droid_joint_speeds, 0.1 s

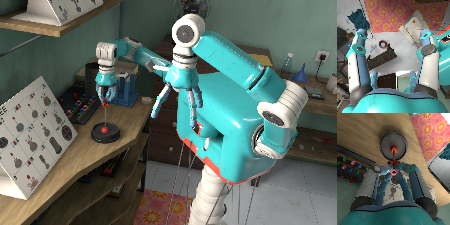R joints 78 86 -49 115 108 -103 16, 395 -354 1010, 1 0 -100, 83 56 1, 11, tips 0 -11 124, 12 0 123, 0 13 124, -12 0 124. L joints 140 57 -91 70 -47 115 -41, 413 204 1260, 0 0 -100, 0 -100 0, 126, tips 0 73 123, 73 0 123, 0 -73 123, -73 0 123. Torso joints 353. Base. Camera 864 818 1679, -49 -72 -49, -85 51 10

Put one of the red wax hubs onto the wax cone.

[-0.22, 0.02, -0.06, 0.14, -0.16, 0.23, 0.01, 1.00, 0.000, 0.000, 0.000, 0.000, 0.000, 0.000, 0.000, 0.000, 0.000, 0.000, 0.000, 0.000, 0.00, 0.00, 0.00, 0.00, 0.00, 0.00, 0.00, 0.00, 0.000, 0.000, 0.000, 0.000, 0.000, 0.000, 0.000, 0.000, 0.000, 0.000, 0.000, 0.000, 0.000, 0.000, 0.000, 0.00]
